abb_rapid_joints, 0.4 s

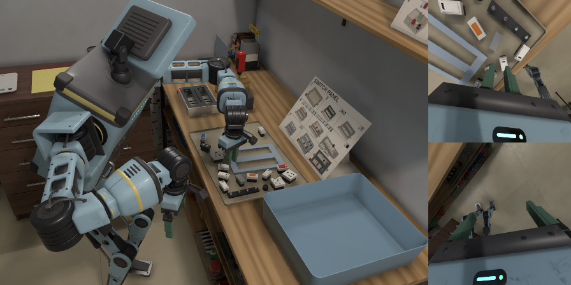R joints 127 72 -88 124 -81 97 -127, 401 -335 193, 0 0 -100, 0 -100 0, 110. L joints 120 25 -96 98 92 -85 36, 499 80 111, 0 0 -100, -59 -80 0, 20. Torso joints 403. Base. Camera 642 -1061 1027, -15 79 -59, 98 21 4
T_ROB_R: MoveAbsJ [126.9,71.9,-88.5,124.1,-81.0,97.3,-127.1], vmax, fine, tool0;
T_ROB_R: g_MoveTo 110.0;
T_ROB_L: MoveAbsJ [119.5,24.5,-95.8,97.5,91.6,-85.1,36.3], vmax, fine, tool0;
T_ROB_L: g_MoveTo 20.2;
Set_torso [402.8];
Set_base [0.0,0.0,0.0];

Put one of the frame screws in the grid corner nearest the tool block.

T_ROB_R: MoveAbsJ [127.1,71.9,-88.3,124.1,-80.9,97.5,-127.0], vmax, fine, tool0;
T_ROB_L: MoveAbsJ [116.8,10.1,-96.4,83.8,90.0,-83.0,16.1], vmax, fine, tool0;
Set_torso [402.0];
Set_base [0.1,-0.1,0.0];
